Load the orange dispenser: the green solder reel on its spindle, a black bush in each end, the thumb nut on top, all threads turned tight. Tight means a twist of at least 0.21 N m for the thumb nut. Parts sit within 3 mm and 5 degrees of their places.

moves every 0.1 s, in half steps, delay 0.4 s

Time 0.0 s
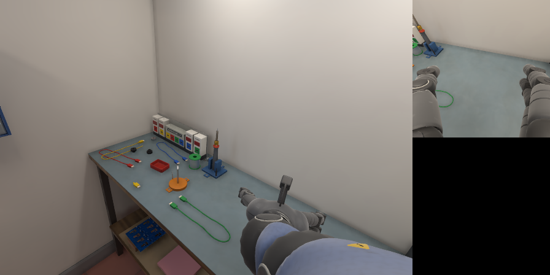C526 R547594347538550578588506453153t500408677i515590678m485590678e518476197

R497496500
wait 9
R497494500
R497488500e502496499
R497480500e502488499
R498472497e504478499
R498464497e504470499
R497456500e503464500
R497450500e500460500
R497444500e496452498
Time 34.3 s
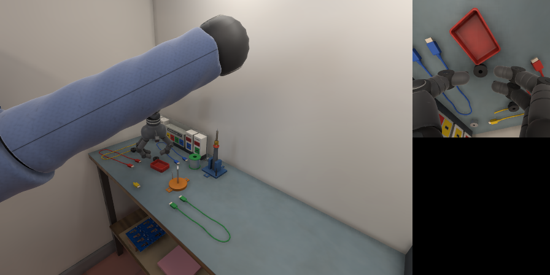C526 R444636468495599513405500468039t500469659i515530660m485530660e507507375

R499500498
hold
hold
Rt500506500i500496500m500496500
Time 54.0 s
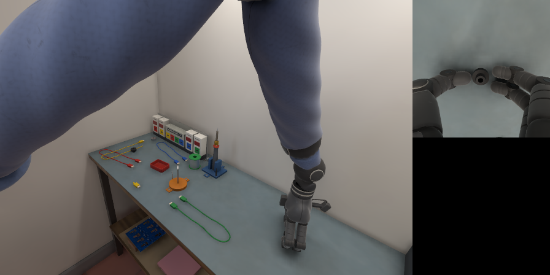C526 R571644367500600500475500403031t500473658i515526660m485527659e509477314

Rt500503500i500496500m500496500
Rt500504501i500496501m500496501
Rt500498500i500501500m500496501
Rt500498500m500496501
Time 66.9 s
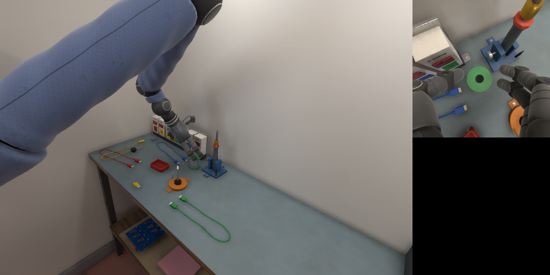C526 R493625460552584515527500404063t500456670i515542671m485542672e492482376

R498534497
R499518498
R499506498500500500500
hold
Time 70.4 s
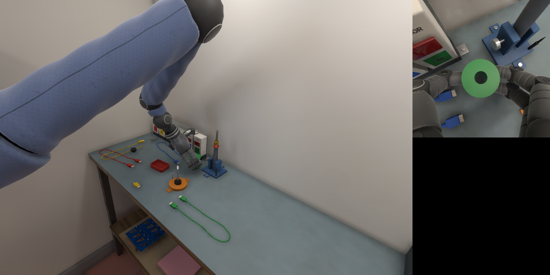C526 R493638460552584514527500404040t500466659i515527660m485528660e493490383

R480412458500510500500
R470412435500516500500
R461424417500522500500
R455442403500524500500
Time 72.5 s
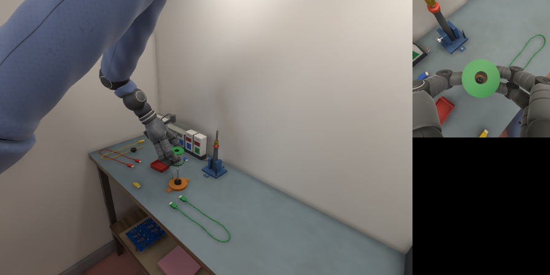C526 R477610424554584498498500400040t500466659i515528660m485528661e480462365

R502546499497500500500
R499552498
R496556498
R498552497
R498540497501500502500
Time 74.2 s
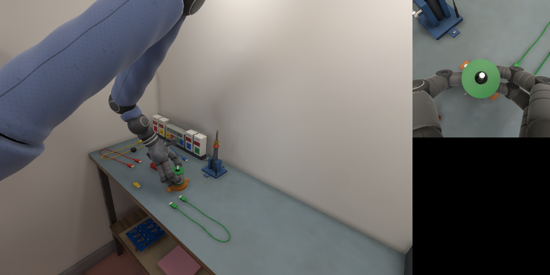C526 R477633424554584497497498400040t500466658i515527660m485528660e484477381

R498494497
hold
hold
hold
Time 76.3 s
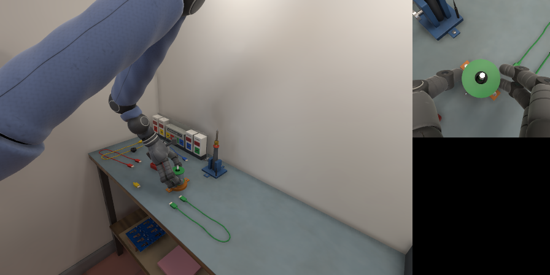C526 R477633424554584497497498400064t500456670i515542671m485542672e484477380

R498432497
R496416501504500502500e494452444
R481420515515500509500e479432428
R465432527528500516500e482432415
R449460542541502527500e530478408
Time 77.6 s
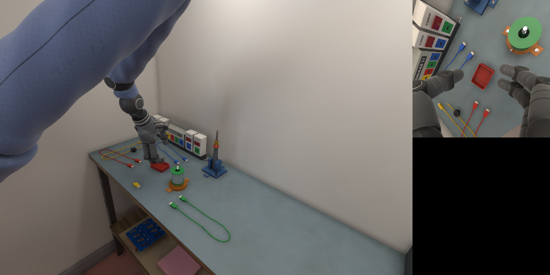C526 R453615448522588542482546413064t500456670i515542671m485542672e495471353

R431514564489514519500e506568579
R439514558485512517500e500568578
R444514556479512516500
R445514553473512514500
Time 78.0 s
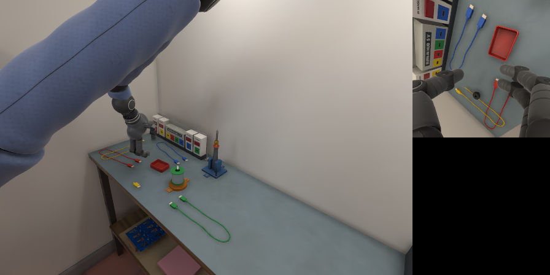C526 R436618464514589544465546418064t500456670i515542671m485542672e492478369

R445514553470512513500
R446518552469512512500
R451524551466512511500
R457530543470512510500
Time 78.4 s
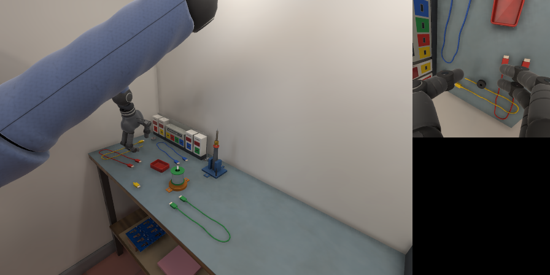C526 R424622476507596528453528416064t500456670i515542671m485542672e485484386

R473530524482506506500
R488524507492502503500
hold
hold
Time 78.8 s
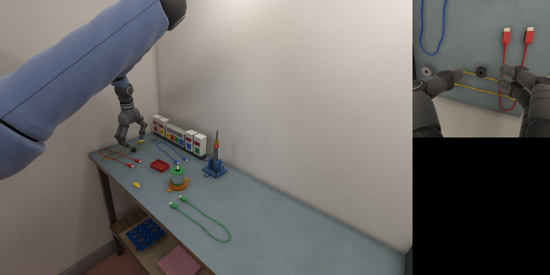C526 R413628486501600503444503417064t500456670i515542671m485542672e468486404

R500496497
hold
hold
R499510498t500501499i500498496m500497496
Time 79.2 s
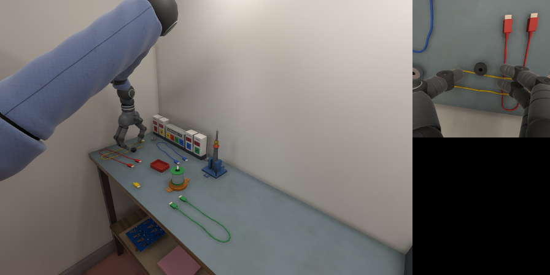C526 R412631488500600500443500418064t500456670i515542671m485542672e465488407

R499526498t500507493i500489488m500489488
R499538498t500512489i500488489m500488489
R497542500t500510493i500501501m500502501
R499534498t500500501i500503502m500503502
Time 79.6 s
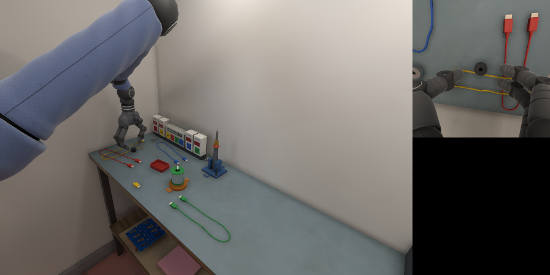C526 R412632488500600500443500418063t500457669i515541671m485541671e465489408

R500522497t500494503i500499498m500499498
R499508498t500497498i500497495m500497495
Rt500503495i500497496m500498496
Rt500505496i500497499m500497499
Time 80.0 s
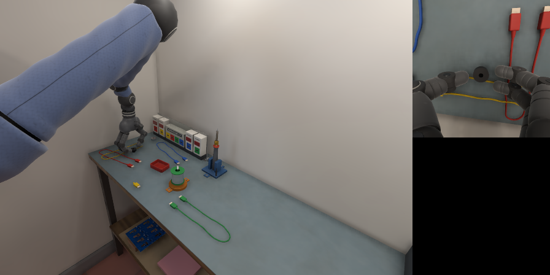C526 R412641488500600499443500418046t500467661i515536665m485536665e464493411

hold
hold
Rt500505500i500495500m500495500
Rt500506500i500495500m500495500
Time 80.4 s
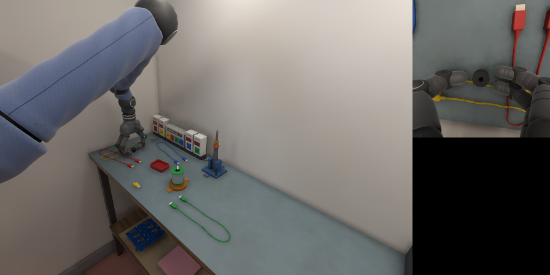C526 R412642488500600500443500418043t500466659i515532660m485532660e464494412

Ri500495500m500495500
Ri500495500m500495500
Rt500502500i500495500m500495500
Rt500502500i500495500m500495500
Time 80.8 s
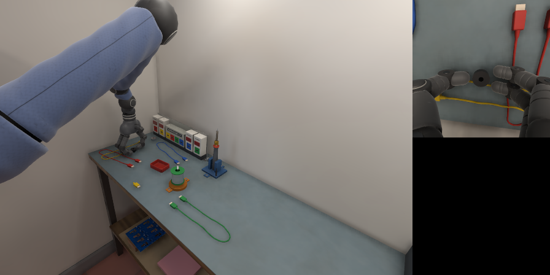C526 R412642488500600500443500418033t500471658i515527660m485527660e464494412

Rt500503500i500495500m500495500
Rt500504500i500495500m500495500
Rt500499500i500495500m500499500
Rt500501499i500499499m500499499
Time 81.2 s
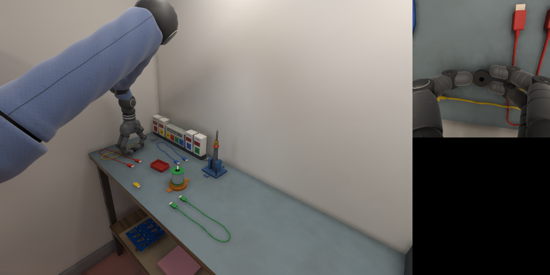C526 R412642488500600500443500418025t500474658i515521660m485521660e464494412

Rt500503498i500498498m500498498
hold
Ri500499499
Rt500504499i500497499m500497499
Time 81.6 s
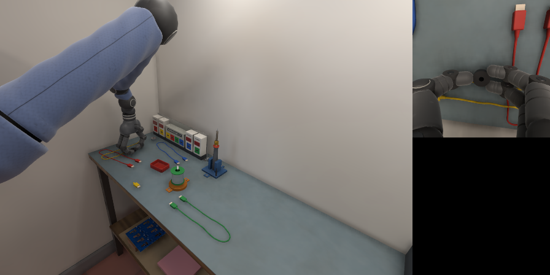C526 R412642488500600500443500418022t500474659i515518661m485519661e464494412

hold
hold
R501474494502500499500
R504450492504500499500
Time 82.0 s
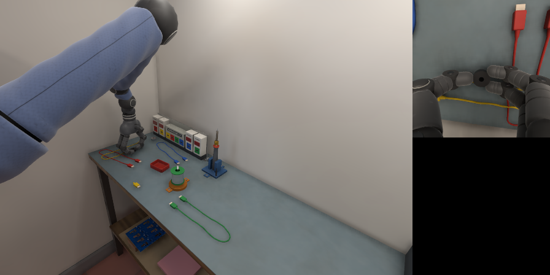C526 R412642488500600500443500418020t500476658i515519660m485519660e464494412

R517438477515498496500e553490454
R532440460525496493500e580496433
R540446451529494492500t500504498i500496498
R542454450531494491500t500505498m500496499
R542464450530496490500
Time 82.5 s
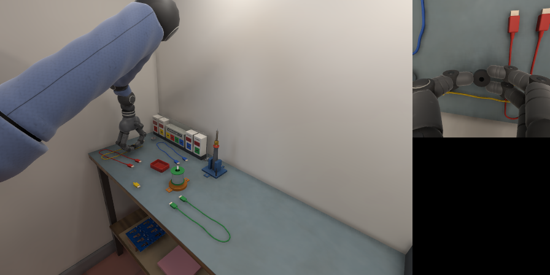C526 R413635486501600505444505418020t500476658i515519660m485519660e470491406

R544468449528496491500
R544472449523494490500
R547476446517494489500
R546478449514496489500
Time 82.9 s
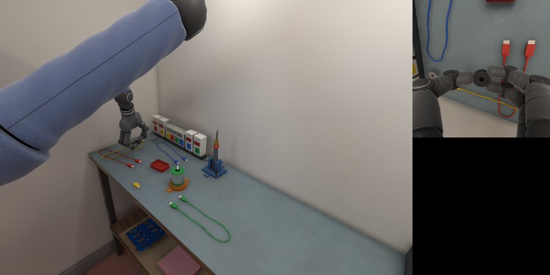C526 R423625476506596528448527419020t500476658i515519660m485518660e487490388

R548482445513496490500e528482435
R557486436506496488500e496430430
R568486427500494487500e493430422
R568488427493494491500e516466417
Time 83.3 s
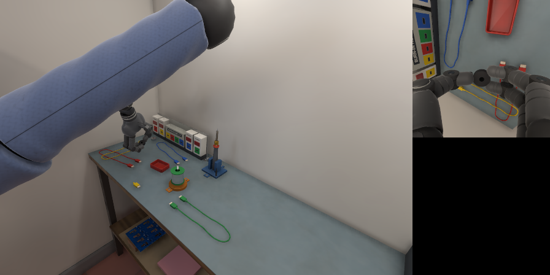C526 R433620466511590542453542422020t500476658i515519660m485518660e501493373

R567488433486494495500e526488416
R567488436480496500500e522486420
R569482432471494505500e512478417
R573476428462492507500
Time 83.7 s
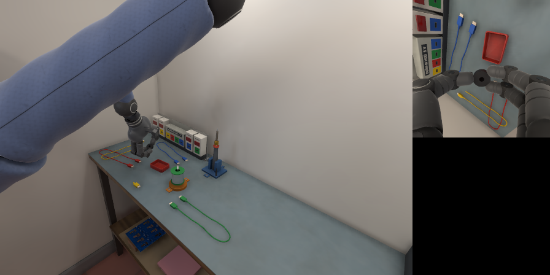C526 R446618452515588544460546421020t500476658i515519660m485518660e502481355

R571474432457492510500
R566476439457494516500
R550488454463496514500
R531502471475496510500
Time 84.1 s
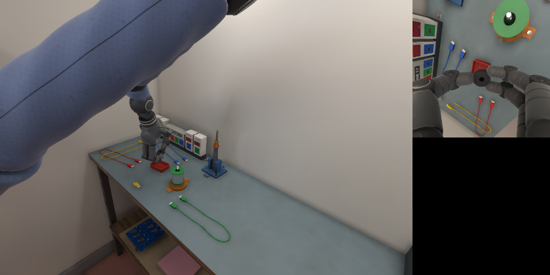C526 R461615437511596527464529411020t500476658i515519660m485518660e505477337

R515506486485498504500
hold
hold
hold
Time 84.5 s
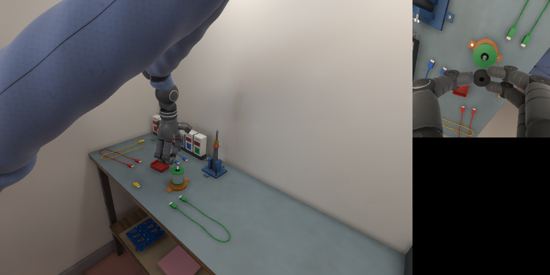C526 R472614426501600503466503406020t500476658i515519660m485518660e504474332

hold
R499498498
hold
hold
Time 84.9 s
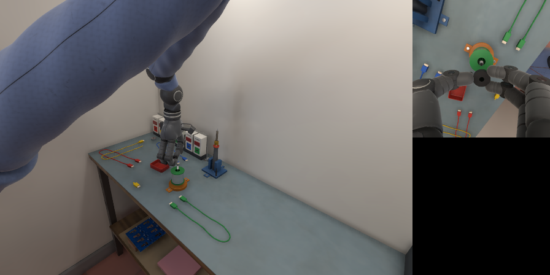C526 R473614426500600500466500406020t500476658i515519660m485518660e504474334

hold
R502498499
R506500498
R509502495
R508502494
R508500494
R511500494
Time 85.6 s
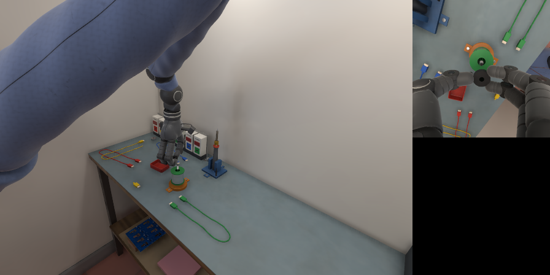C526 R473614426500600500466500406020t500476658i515519660m485518660e504474334

R511500494
R509502495
R505502496
R500504497
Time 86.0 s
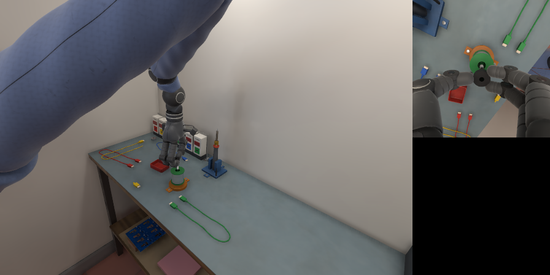C526 R475615425500600500466500406020t500476658i515519660m485518660e504474333

R496506498
R494508499
R494508499
R496508498
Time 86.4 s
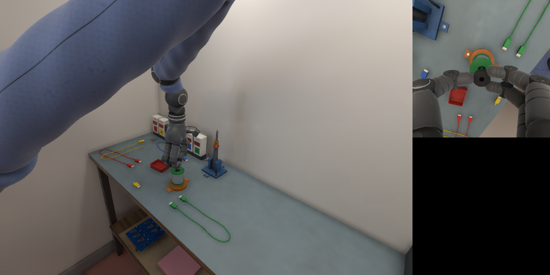C526 R477616425500600500466500406020t500476658i515519660m485518660e505475333

R498508497
R499508498
R499506498
hold
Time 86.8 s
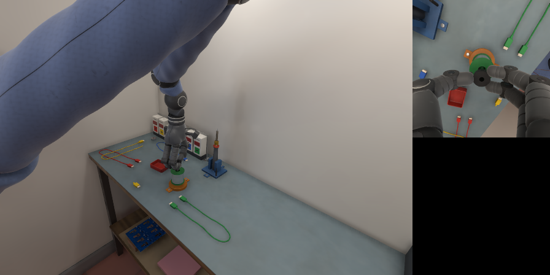C526 R476619425500600500466500406020t500476658i515518660m485518660e505476334

hold
hold
R499498498
R499500496
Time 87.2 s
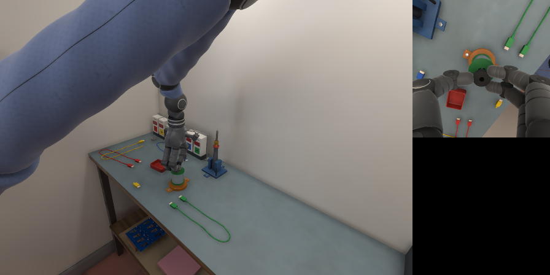C526 R476621425500600500466500406020t500476658i515519660m485518660e506477335

R499502496
R499504498
R499506498
R499508498
R498508497
R498506497
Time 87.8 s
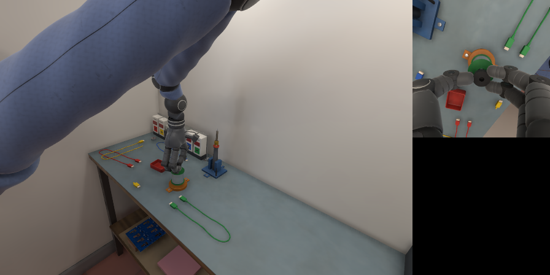C526 R476622425500600500466500406020t500476658i515518660m485518660e506478335

R499504498500510500500
R497504500500524500500
R497502500500534500500
R498500497502536499500
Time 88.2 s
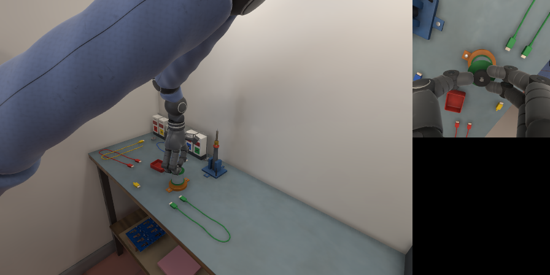C526 R476624425500600500466500406020t500476658i515518660m485518660e507479336

R499500496502536499500
R499498496500536500500e507510499
R499498496500538500500
R502498496500538500500
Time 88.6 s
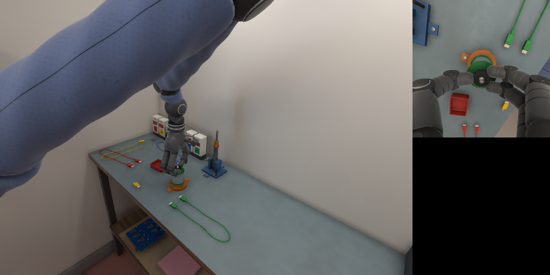C526 R476625425500600500450500414019t500476658i515518660m485518660e508481336

R502498496500536500500
R502500499500536500500
R500498500502536499500
R500498500502536499500
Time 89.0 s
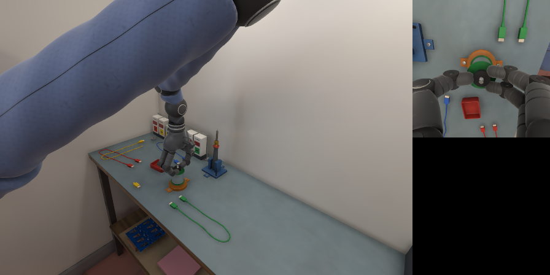C526 R476625425500600500428500431019t500476658i515518660m485518660e510483335

R499498498500536500500
R498498497500536500500
R499498496500528500500
hold
